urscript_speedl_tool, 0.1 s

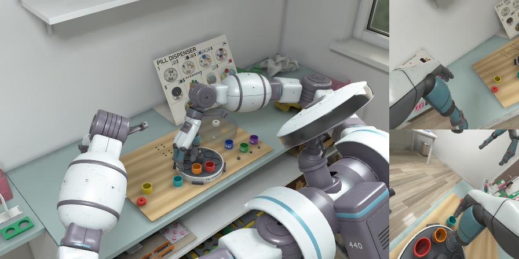R -29 1052 1225, 0 100 0, -63 0 -78, 27, tips 21 25 153, 22 91 155, 9 54 93. L -267 859 968, 0 100 0, 65 0 -76, 119, tips 22 14 152, 30 -130 154, 6 -130 154. Base. Camera 1147, 0 59 80, 100 0 0

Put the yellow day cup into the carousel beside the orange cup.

speedl(in_tool([-0.099, 0.215, 0.000, 0.01, 0.03, 0.39]), a=5) # right
rq_move(195) # right
set_thumb([0.000, 0.000, 0.000]) # right
set_index([0.000, 0.000, 0.000]) # right
set_middle([0.000, 0.000, 0.000]) # right
speedl(in_tool([0.000, 0.000, 0.000, 0.00, 0.00, 0.00]), a=5) # left
rq_move(0) # left
set_thumb([0.000, 0.000, 0.000]) # left
set_index([0.000, 0.000, 0.000]) # left
set_middle([0.000, 0.000, 0.000]) # left
set_base([0.000, 0.000, 0.00])
